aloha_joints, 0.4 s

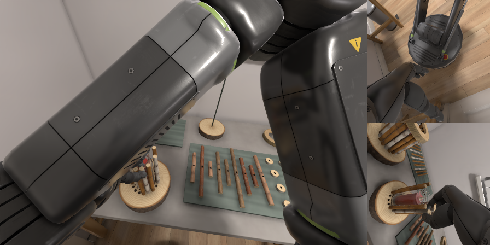R joints 147 0 -103 122 99 -97 105, 343 -26 971, 4 -47 -88, 100 -3 6, 2, tips 15 35 124, 16 60 125, 7 45 63, -10 43 56, -22 42 50. L joints 12 62 -43 138 51 -85 -54, 220 263 639, 16 45 -88, 38 79 48, 96, tips 15 12 123, 21 -106 124, 4 -106 125, -13 -107 122, -28 -104 102. Torso joints 180. Base. Head -24 32. Camera 158 -35 1270, 67 -35 -65, -40 -91 7
[0.212, 1.078, -0.748, 2.403, 0.884, -1.489, -0.943, 1.00, 0.015, 0.012, 0.123, 0.021, -0.106, 0.124, 0.004, -0.106, 0.125, -0.013, -0.107, 0.122, -0.028, -0.104, 0.102, 2.564, 0.008, -1.795, 2.134, 1.722, -1.695, 1.831, 0.02, 0.015, 0.035, 0.124, 0.016, 0.060, 0.125, 0.007, 0.045, 0.063, -0.010, 0.043, 0.056, -0.022, 0.042, 0.050, 0.180, 0.000, 0.000, 0.000, -0.423, 0.558]

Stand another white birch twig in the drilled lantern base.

[0.212, 1.078, -0.748, 2.403, 0.884, -1.489, -0.943, 1.00, 0.015, 0.012, 0.123, 0.021, -0.106, 0.124, 0.004, -0.106, 0.125, -0.013, -0.107, 0.122, -0.028, -0.104, 0.102, 2.563, 0.006, -1.796, 2.134, 1.721, -1.695, 1.833, 0.06, 0.015, 0.033, 0.124, 0.016, 0.061, 0.125, 0.007, 0.044, 0.063, -0.010, 0.042, 0.056, -0.022, 0.041, 0.051, 0.180, 0.000, 0.000, 0.000, -0.423, 0.558]
